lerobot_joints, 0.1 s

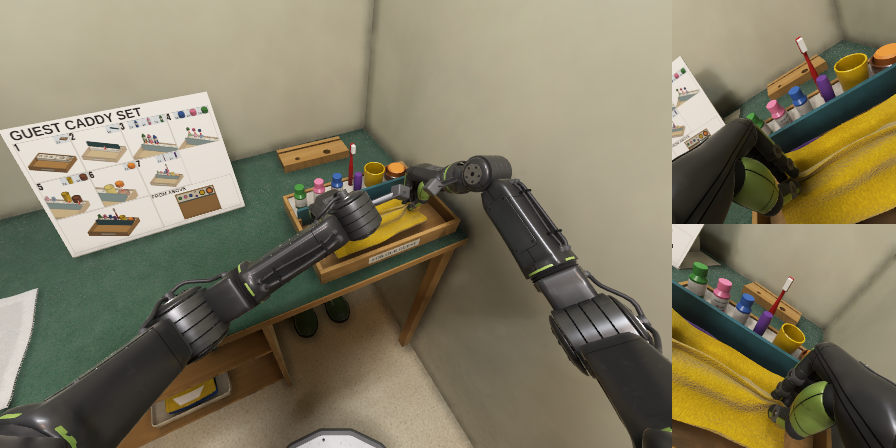R joints 45 27 -31 72 56 -57 -10, 644 -179 81, 10 20 -97, 88 44 18, 2, tips 15 29 124, 21 47 124, 4 46 125, -12 47 121, -28 49 109. L joints 47 2 -58 84 -5 -96 81, 566 -7 82, 20 -4 -98, -88 -46 -16, 2, tips 16 -29 124, 23 -44 124, 4 -47 126, -13 -47 122, -28 -49 109. Torso joints 433. Base. Head 0 48. Camera 103 -2 600, 67 0 -75, 0 -100 0
{"right_j1.pos": 45.4, "right_j2.pos": 26.6, "right_j3.pos": -31.3, "right_j4.pos": 71.7, "right_j5.pos": 55.9, "right_j6.pos": -56.9, "right_j7.pos": -9.6, "right_grip.pos": 2, "right_thumb_x.pos": 15.3, "right_thumb_y.pos": 29.3, "right_thumb_z.pos": 124.3, "right_index_x.pos": 20.6, "right_index_y.pos": 46.9, "right_index_z.pos": 124.4, "right_middle_x.pos": 3.7, "right_middle_y.pos": 45.7, "right_middle_z.pos": 124.9, "right_ring_x.pos": -12.3, "right_ring_y.pos": 46.8, "right_ring_z.pos": 121.2, "right_little_x.pos": -27.9, "right_little_y.pos": 49.2, "right_little_z.pos": 109.3, "left_j1.pos": 46.9, "left_j2.pos": 1.6, "left_j3.pos": -57.8, "left_j4.pos": 84.1, "left_j5.pos": -5.1, "left_j6.pos": -95.5, "left_j7.pos": 81.1, "left_grip.pos": 2, "left_thumb_x.pos": 15.9, "left_thumb_y.pos": -28.7, "left_thumb_z.pos": 124.2, "left_index_x.pos": 22.9, "left_index_y.pos": -44.4, "left_index_z.pos": 123.7, "left_middle_x.pos": 3.6, "left_middle_y.pos": -46.5, "left_middle_z.pos": 125.5, "left_ring_x.pos": -13.0, "left_ring_y.pos": -46.5, "left_ring_z.pos": 121.5, "left_little_x.pos": -27.6, "left_little_y.pos": -48.7, "left_little_z.pos": 109.4, "t1.pos": 432.9, "forward.pos": 0.0, "left.pos": 0.0, "turn_left.pos": 0.0, "pan.pos": 0.0, "tilt.pos": 48.1}

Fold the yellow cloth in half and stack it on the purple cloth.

{"right_j1.pos": 45.8, "right_j2.pos": 26.2, "right_j3.pos": -31.6, "right_j4.pos": 70.8, "right_j5.pos": 55.6, "right_j6.pos": -57.1, "right_j7.pos": -9.8, "right_grip.pos": 0, "right_thumb_x.pos": 16.8, "right_thumb_y.pos": 49.5, "right_thumb_z.pos": 117.9, "right_index_x.pos": 19.5, "right_index_y.pos": 36.4, "right_index_z.pos": 119.8, "right_middle_x.pos": 4.7, "right_middle_y.pos": 41.8, "right_middle_z.pos": 122.2, "right_ring_x.pos": -12.2, "right_ring_y.pos": 47.6, "right_ring_z.pos": 121.6, "right_little_x.pos": -27.9, "right_little_y.pos": 49.2, "right_little_z.pos": 109.3, "left_j1.pos": 46.8, "left_j2.pos": 1.7, "left_j3.pos": -57.7, "left_j4.pos": 83.8, "left_j5.pos": -5.1, "left_j6.pos": -95.1, "left_j7.pos": 81.1, "left_grip.pos": 0, "left_thumb_x.pos": 16.7, "left_thumb_y.pos": -48.9, "left_thumb_z.pos": 118.2, "left_index_x.pos": 19.4, "left_index_y.pos": -36.7, "left_index_z.pos": 119.8, "left_middle_x.pos": 4.4, "left_middle_y.pos": -41.4, "left_middle_z.pos": 122.7, "left_ring_x.pos": -12.9, "left_ring_y.pos": -47.2, "left_ring_z.pos": 121.5, "left_little_x.pos": -27.6, "left_little_y.pos": -49.4, "left_little_z.pos": 109.3, "t1.pos": 432.9, "forward.pos": -0.1, "left.pos": 0.1, "turn_left.pos": 0.0, "pan.pos": 0.0, "tilt.pos": 48.1}
